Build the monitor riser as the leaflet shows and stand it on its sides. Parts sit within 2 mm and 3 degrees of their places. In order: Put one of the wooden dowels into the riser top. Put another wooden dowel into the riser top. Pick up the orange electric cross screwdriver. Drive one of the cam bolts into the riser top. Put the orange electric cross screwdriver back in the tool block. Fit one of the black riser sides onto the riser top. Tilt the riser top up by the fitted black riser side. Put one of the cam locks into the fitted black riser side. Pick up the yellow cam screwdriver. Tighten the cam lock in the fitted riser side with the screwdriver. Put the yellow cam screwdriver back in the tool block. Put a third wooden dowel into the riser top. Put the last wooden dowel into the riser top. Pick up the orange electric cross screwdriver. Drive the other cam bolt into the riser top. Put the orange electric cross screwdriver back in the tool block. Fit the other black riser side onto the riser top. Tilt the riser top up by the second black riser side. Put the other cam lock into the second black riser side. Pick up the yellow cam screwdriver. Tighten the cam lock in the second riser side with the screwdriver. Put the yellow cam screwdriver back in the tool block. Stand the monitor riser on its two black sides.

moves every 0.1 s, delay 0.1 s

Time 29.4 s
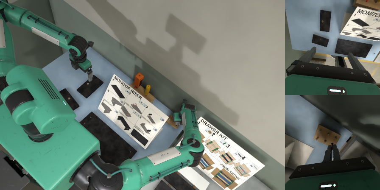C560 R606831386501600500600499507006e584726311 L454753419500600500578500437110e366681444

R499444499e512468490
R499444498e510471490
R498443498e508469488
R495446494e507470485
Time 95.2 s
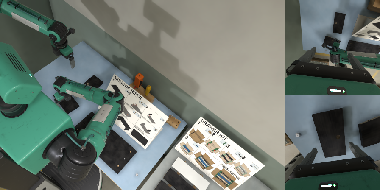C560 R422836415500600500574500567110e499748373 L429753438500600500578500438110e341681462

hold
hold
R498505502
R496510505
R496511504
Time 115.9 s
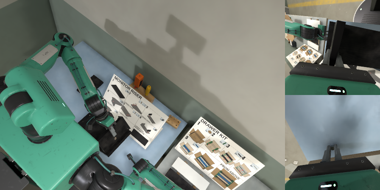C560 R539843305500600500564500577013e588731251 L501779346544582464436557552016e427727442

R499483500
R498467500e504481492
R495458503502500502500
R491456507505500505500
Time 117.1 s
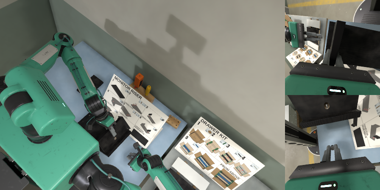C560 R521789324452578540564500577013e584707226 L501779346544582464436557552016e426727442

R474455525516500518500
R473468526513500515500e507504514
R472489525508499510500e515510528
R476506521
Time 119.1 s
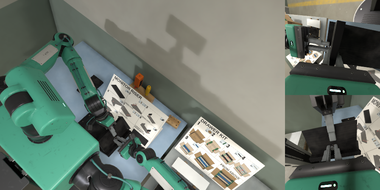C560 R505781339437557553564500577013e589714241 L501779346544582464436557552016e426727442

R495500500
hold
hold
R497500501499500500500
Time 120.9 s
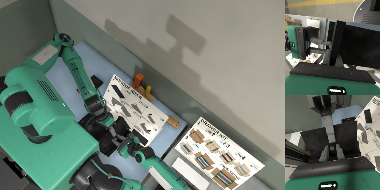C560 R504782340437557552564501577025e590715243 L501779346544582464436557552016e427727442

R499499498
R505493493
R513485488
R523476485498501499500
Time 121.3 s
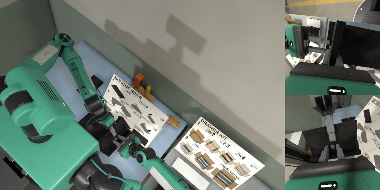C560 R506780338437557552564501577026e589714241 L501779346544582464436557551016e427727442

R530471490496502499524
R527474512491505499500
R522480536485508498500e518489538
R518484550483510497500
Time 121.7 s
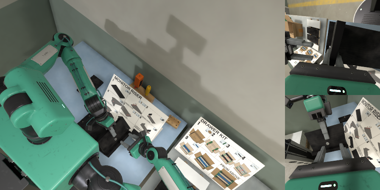C560 R518769341442565548570509571050e589705236 L501779345544582464436557552016e426727442

R518485553483511496500
R516488550483511496500
R516489549484512496500
R517492549485513495500e507484566
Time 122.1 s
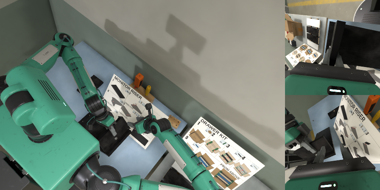C560 R526764364453579539581521555050e595700263 L501779346544582465436557552016e427727442

R517494550485513495500e502481566 Le497499501
R517497551485513495500e497482566
R518501551485514494500
R518506551486514493500
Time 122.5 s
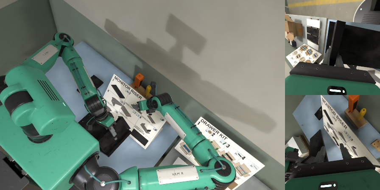C560 R534764386466590527591524533050e594692291 L501779346544582464436557552016e427727442

R518511549487514492500
R517515547489514492500e481496558
R517520546490514492500e477500558
R517524545490514492500e474506556
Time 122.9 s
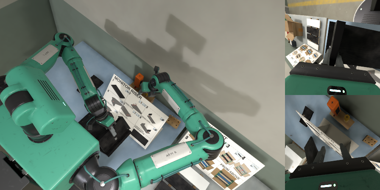C560 R542770407481597515598518509050e586691315 L501779346544582464436557552016e427727442

R516527543491513492500e471514555
R516530542491513492500e467519553
R516532540492513492500e463521552
R513533534494511493500e463525545
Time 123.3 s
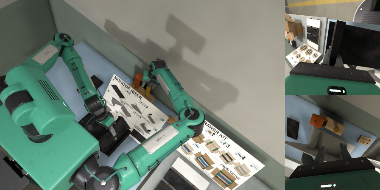C560 R549783426494600504599506488050e572697337 L501779346544582464436557552016e427727442

R510533526496508494500e467527534
R506522513498504496500
hold
R502501498
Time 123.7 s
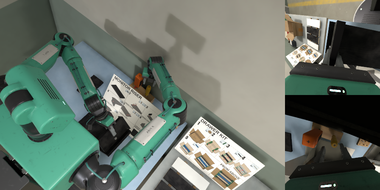C560 R551792434500600499598500481050e563704346 L501779346544582464436557552016e427727442

hold
hold
hold
R499499498
hold
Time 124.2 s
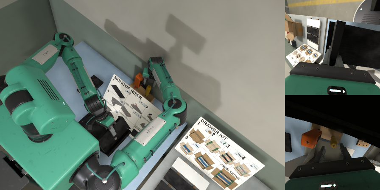C560 R551792433500600500598500481050e563704346 L501779346544582464436557551016e427727442

hold
hold
hold
hold
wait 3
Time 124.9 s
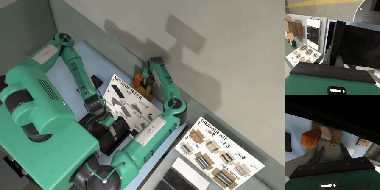C560 R552792433500600500598500481050e563704346 L501779346544582464436557552016e427727442

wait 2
R500503498500501500500
R501508497
R501510497
R501511497
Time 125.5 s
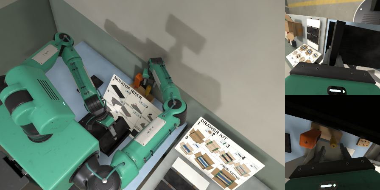C560 R552794433500600500598500480050e563705346 L501779346544582464436557552016e427727442

R500515497
R500520497500501499500
R500524498
R499524498e490517507
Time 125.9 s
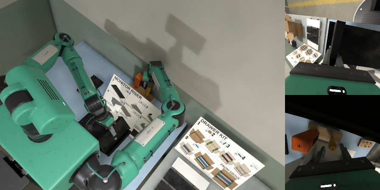C560 R552802432500600499598499479050e561711347 L501779346544582464436557552016e427727442

R499515499 L499498499499500499500
hold
hold
R499498498501500500460
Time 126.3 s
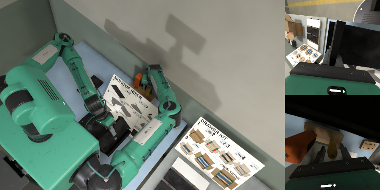C560 R552808432501600500598499479050e560713347 L501779346544582464436557552016e427727442

R499499498501500500460
R500499499500500500460
hold
hold
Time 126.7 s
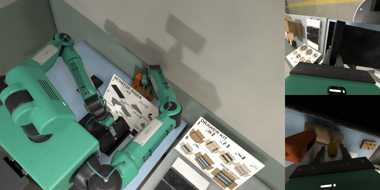C560 R553808432500600500598500479050e560713347 L501779346544582464436557552016e427727442

hold
R499499498500500500460
R499499498500500500473
hold
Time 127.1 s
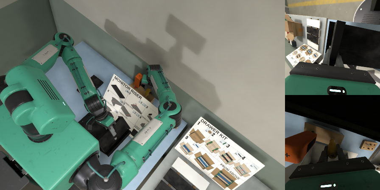C560 R552808432500600500598500479027e560713347 L501779346544582464436557552016e427727442

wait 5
R500499498
R501499497
hold
hold
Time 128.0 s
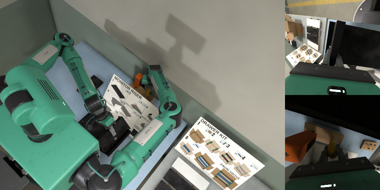C560 R553808432500600500598500479027e561713347 L501779346544582464436557552016e427727442

hold
R500475498
R499452498e507471499
R499439497e509462496
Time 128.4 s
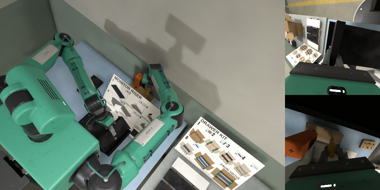C560 R553798432500600500598500479027e563707346 L501779346544582465436557551016e427727442

R498441494500498500500
R497443487502495502500
R495447478503492504500
R495450471504489505500e525472467
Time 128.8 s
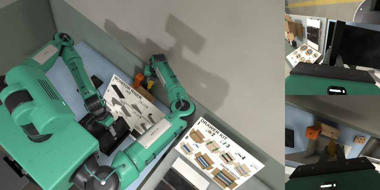C560 R552775427498600503599502486027e571693338 L501779346544582464436557552016e427727442

R495450468505488505500e524472464
R495450468505488505500
R494451468505488505500
R494450469506488504500
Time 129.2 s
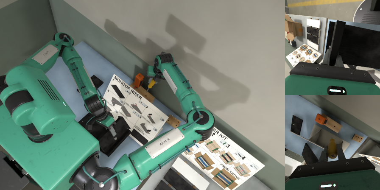C560 R551757416491599508600509501027e580684325 L501779346544582464436557552016e427727442

R494450469506488504500e514482463
R493452468506488504500e512484463
R493453467506488504500e511488462
R493456463507487504500e512494457
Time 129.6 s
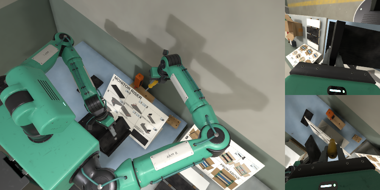C560 R548735401482597516597514522027e588675304 L501779346544582464436557552016e427727442

R493460458509485504500e512499452
R492468453511483505500e511505446
R491475450512482505500e509510443
R491484448513481504500
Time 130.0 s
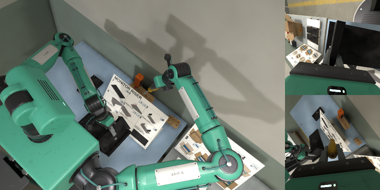C560 R546721382471592526588515546027e593676281 L501779346544582464436557552016e427727442

R491492446515481503500
R491500445516481503500
R490505445516482502500
R491512447516483502500
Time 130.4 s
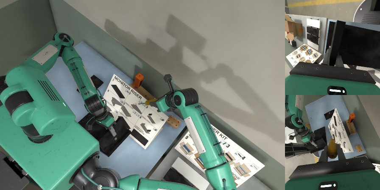C560 R543720359459584536572504570027e593687251 L501779346544582464436557552016e427727442

R491518449516483501500
R491523451515485501500
R491528453515486500500
R492531456515487500500
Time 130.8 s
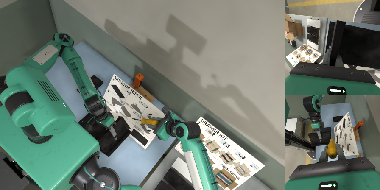C560 R541730338449574545554488583027e582696222 L501779346544582464436557552016e426727442

R493533457515488500500
R493533458515489499500e459503452
R492534459515489498500e460502458 Le500497500
R490534467514491498500
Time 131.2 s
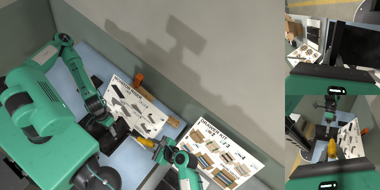C560 R539745320441563551540468586027e565698200 L501779346544582464436557552016e427726443

R486532478512493499500
R481529495506495499500
R480521509502498499500
R486511510 L499498501
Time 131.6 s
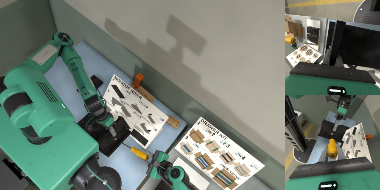C560 R532757316438557553534458584027e563697198 L501779346544582464436557552016e427726443

R494503504
hold
hold
hold
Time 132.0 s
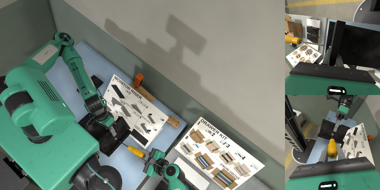C560 R531758317438558554534458584027e564697199 L501779346544582464436557552016e427726443

hold
R498499501
R498499502
hold
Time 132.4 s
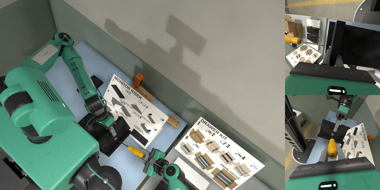C560 R531758317438558554534458584027e564697199 L501779346544582464436557552016e427726443

hold
hold
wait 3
R494503504
R490507507501500500500
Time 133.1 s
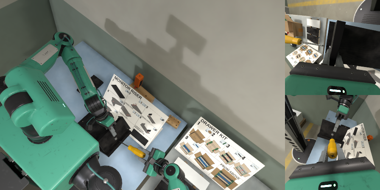C560 R531758318438558554534458584027e565698200 L501779346544582464436557552016e427726443

R490507507
R493504505
R494502503
R494502502
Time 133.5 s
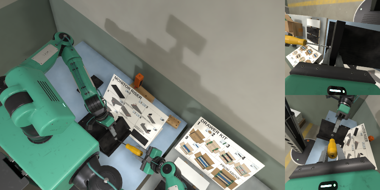C560 R528761320438557554534458584027e568698203 L501779346544582464436557552016e427726443

R495502503 L499497499
R496501503 L500496498
R496502503 L501495497
R495502502 L501495497
